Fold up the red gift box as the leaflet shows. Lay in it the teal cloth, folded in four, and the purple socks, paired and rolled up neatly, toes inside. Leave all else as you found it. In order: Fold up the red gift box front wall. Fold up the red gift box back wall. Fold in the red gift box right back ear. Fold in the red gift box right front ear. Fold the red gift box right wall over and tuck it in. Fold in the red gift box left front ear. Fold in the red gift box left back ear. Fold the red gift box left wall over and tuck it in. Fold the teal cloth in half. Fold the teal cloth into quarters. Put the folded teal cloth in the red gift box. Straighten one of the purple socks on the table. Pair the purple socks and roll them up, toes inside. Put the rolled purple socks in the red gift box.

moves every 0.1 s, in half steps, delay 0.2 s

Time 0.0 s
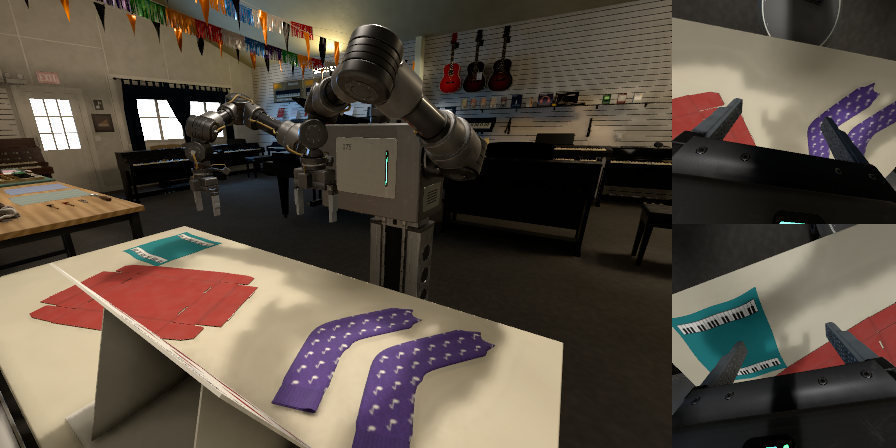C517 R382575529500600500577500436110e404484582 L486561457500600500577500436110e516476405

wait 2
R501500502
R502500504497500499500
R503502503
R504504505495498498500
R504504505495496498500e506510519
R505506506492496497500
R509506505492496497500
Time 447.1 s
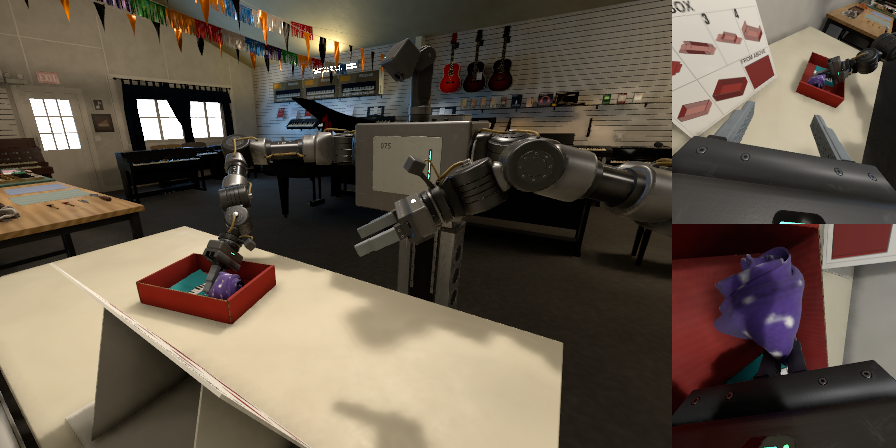C517 R414605436475570433476428435009e414523534 L509551385412547511512500599079e629531362

hold
R500498500
hold
hold
hold
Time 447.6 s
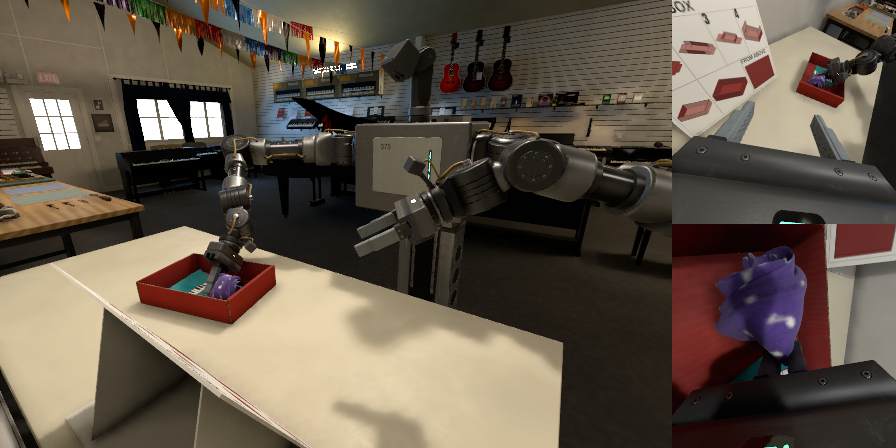C517 R414606436475570433476428435009e414522534 L509551385412547511512500599079e629531362

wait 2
R501504502
R501506502
R498508501
R500506500
hold
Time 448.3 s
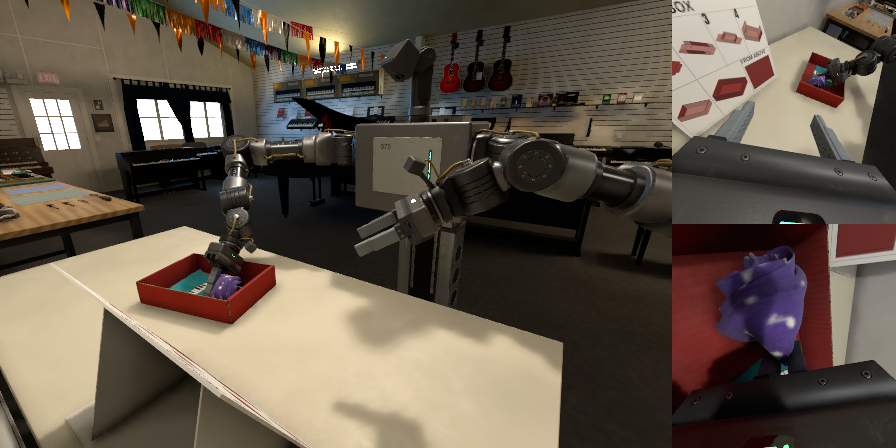C517 R414607436475570433476428435009e414523534 L509551385412547511512500599079e629531362

hold
R500500500
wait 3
R499496498500500500506
R498494496500500500516
R497492493
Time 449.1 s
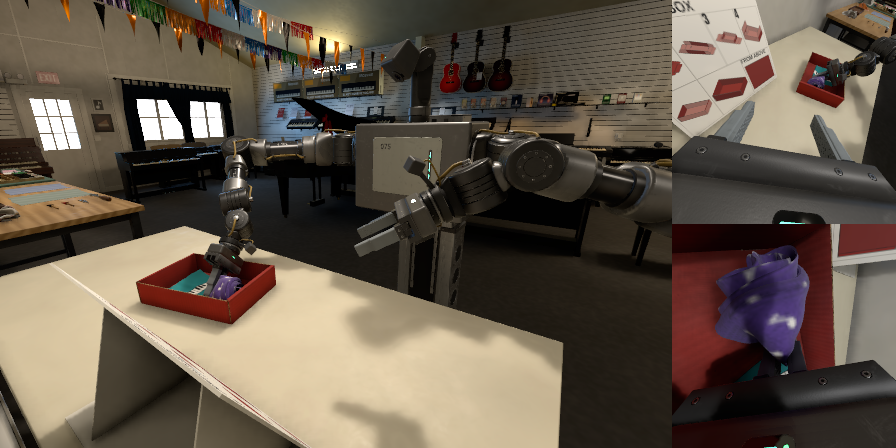C517 R414608436475570433476428435009e414523534 L509551385412547511512500599079e629531362

R499492492500500500521
R498490490
R498488490500500500512
R496488491
R497490493500500500509
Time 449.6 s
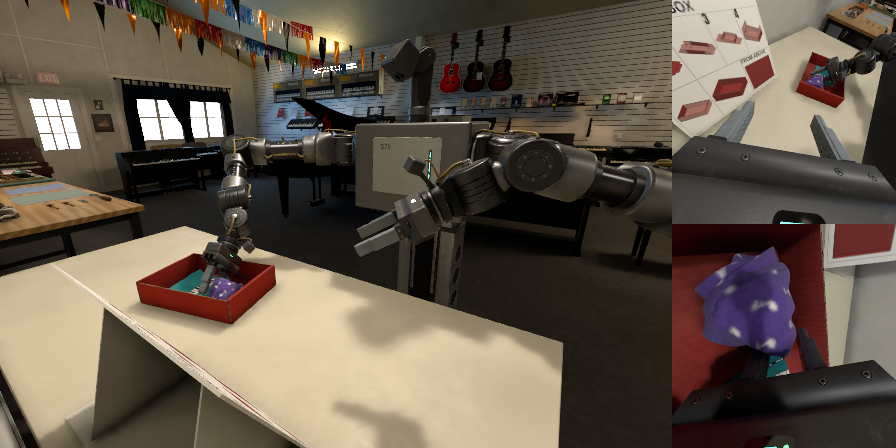C517 R413606434475570433476428435050e414522532 L509551385412547511512500599079e629531362

R497490493
R497490493498500501504
R499490498
R502488504
R505486511
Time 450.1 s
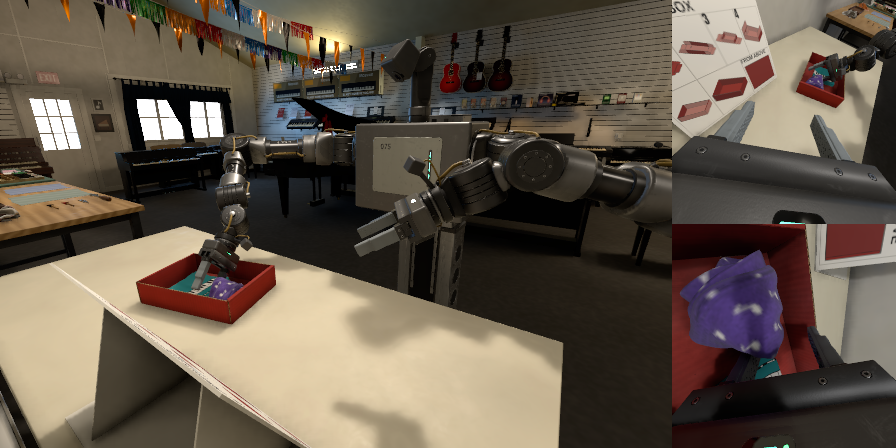C517 R412603432475569432476428435063e414521532 L509551385412547511512500599079e629531362

R506484517
R508482523
R508480523502500499503
R507484515
hold
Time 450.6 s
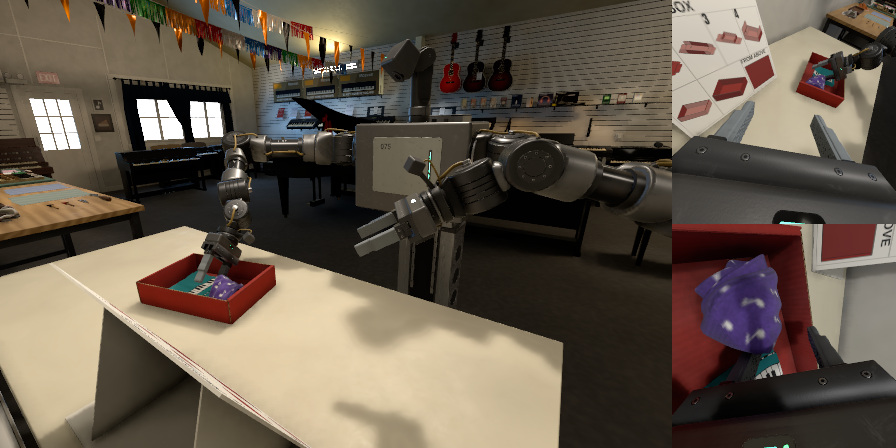C517 R414599437475569432476428435066e414518537 L509551385412547511512500599079e629531362

hold
hold
hold
R501500502
hold
hold
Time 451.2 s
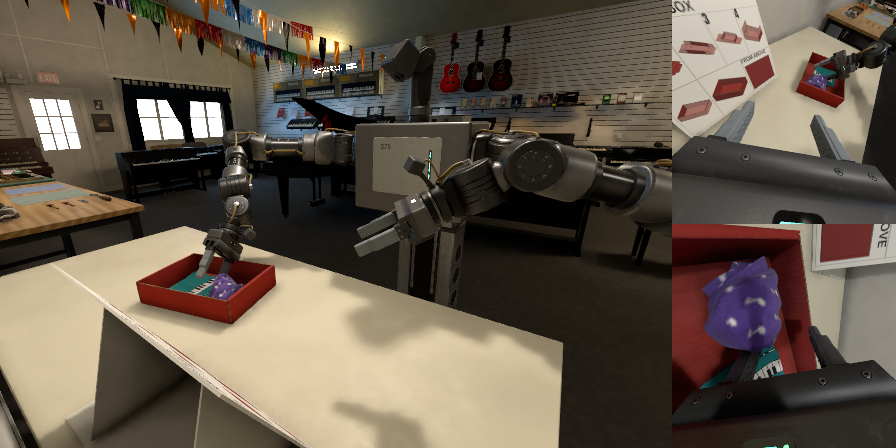C517 R414598437475570433476428435066e414518537 L509551385412547511512500599079e629531362

hold
hold
hold
hold
R500502500
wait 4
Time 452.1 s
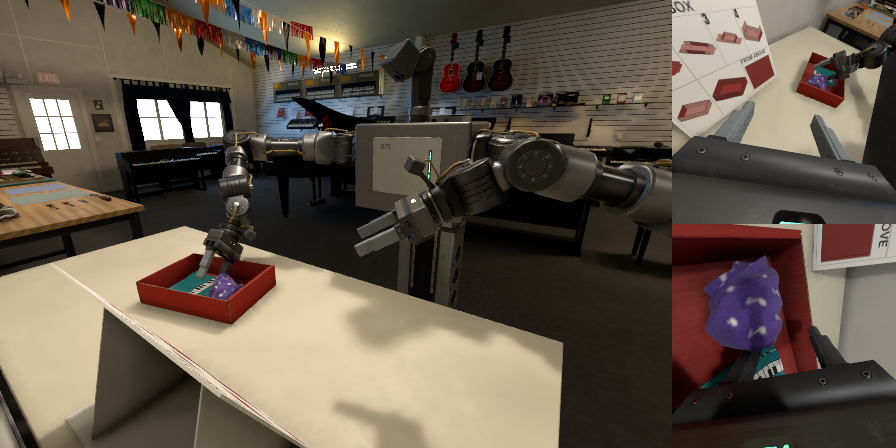C517 R414598437475570433476428435066e414518537 L509551385412547511512500599079e629531362

R497500503498500501500
R492504506
R487506510
R482506513
R480504514
R479500512
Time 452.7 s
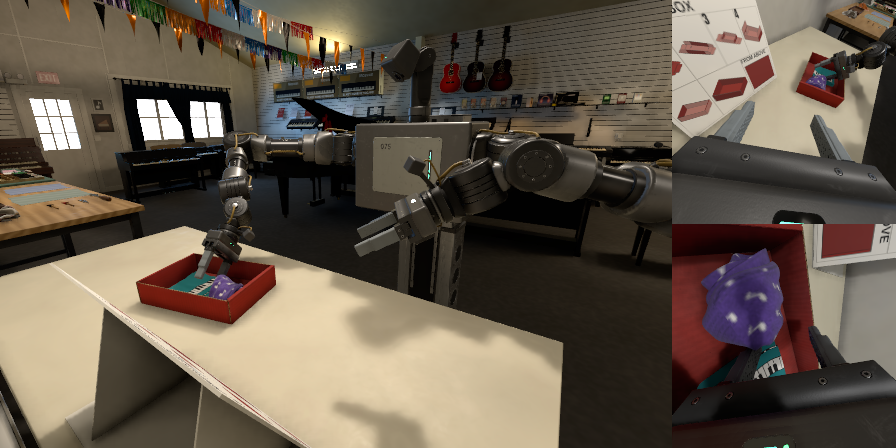C517 R412599439475569432476428435066e414519540 L509551385412547511512500599079e629531362

R479498512
R479496512e502492514
R482492513
R486486513
R491484513503500501500
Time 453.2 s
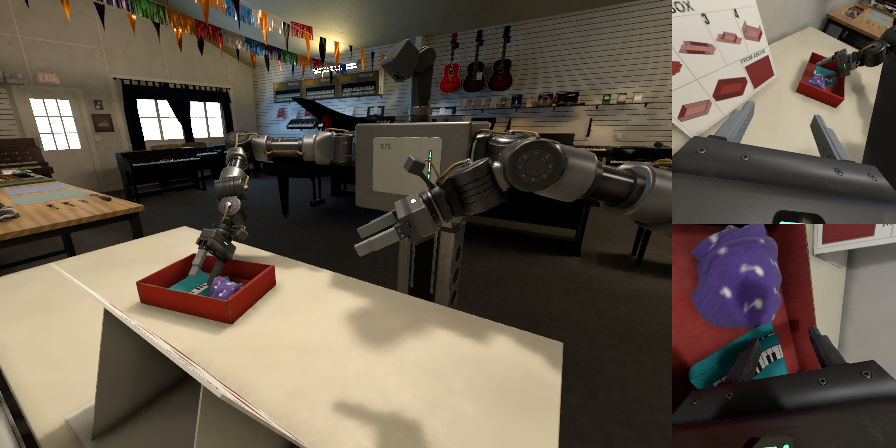C517 R407599442475569432476428435066e414518544 L509551385412547511512500599079e629531362

R494480511
R497480508502500499500
R499480507
R500484504
R499490503502500499500
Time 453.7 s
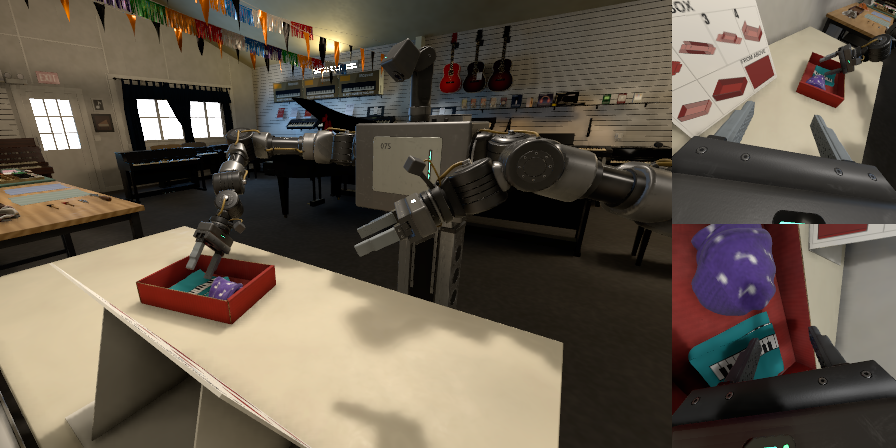C517 R405594445475570433476428434066e415516547 L509551385412547511512500599079e629531362

R500494500
hold
hold
hold
R493486510504500498503
R489472520507500497512
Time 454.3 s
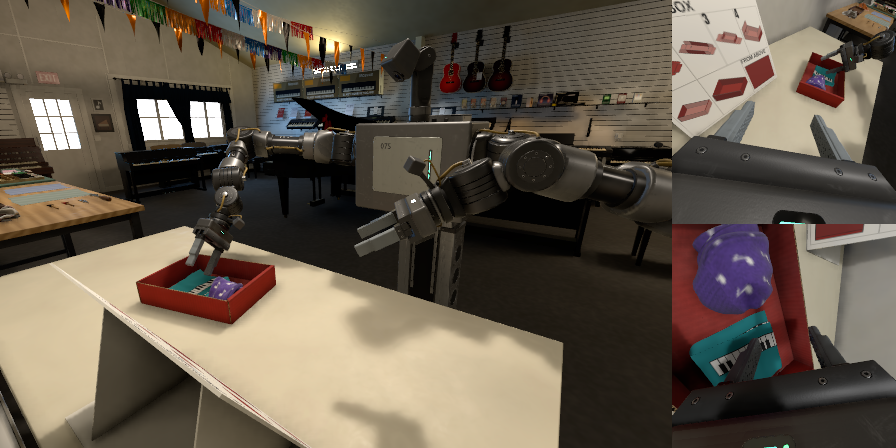C517 R405593445475571434476429434066e415515547 L509551385412547511512500599079e629531362

R481454531511500495500
R476450539516500493500
R473462538514500483500
R476484535506500471503
R479500531501502464500
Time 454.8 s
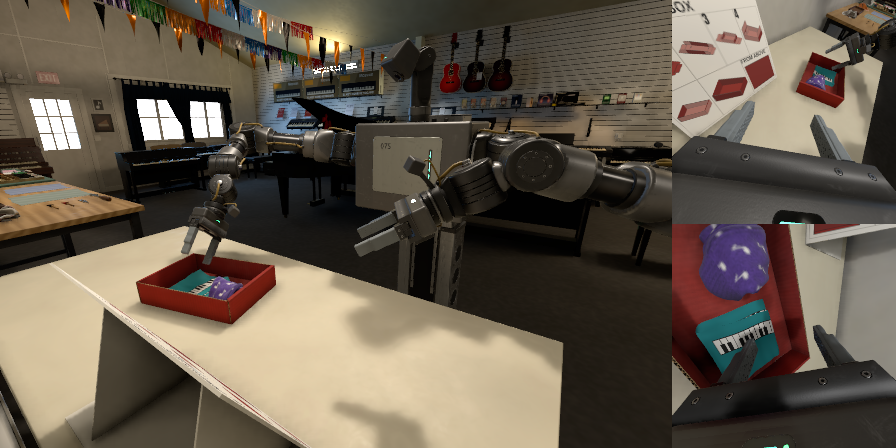C517 R401584452479577440473436428078e416508553 L509551385412547511512500599079e629531362

R482502528496502462500
R483500525496502462500
R485500524496500462503
R486500522496500462500e499502498
R486500522496502462500
